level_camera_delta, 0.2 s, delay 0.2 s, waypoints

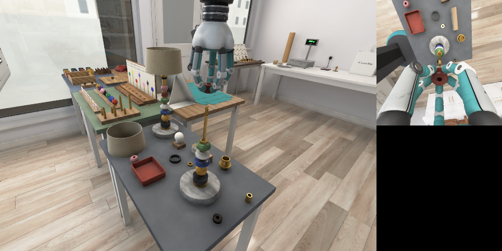R 60 130 477, 0 100 0, 87 0 -50, 30, tips 0 -22 146, 22 -7 146, 14 19 146, -13 19 146, -21 -7 147. Base. Camera 528, 2 48 88, 100 -4 0

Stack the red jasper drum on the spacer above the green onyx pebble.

R500527501500500500485t500506497i491504495m493492495r505491495l510502495 B500500500
